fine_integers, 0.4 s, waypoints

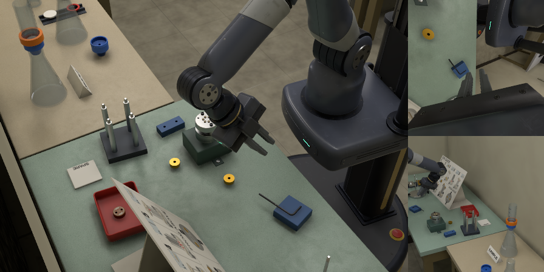R 352 186 164, -59 15 -79, -77 -40 50, 18. Base. Camera 741 886 1009, -24 -66 -72, -93 36 -2
35215,18608,16363,22941,-15711,-8960,1818,0,0,0

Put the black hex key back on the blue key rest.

done
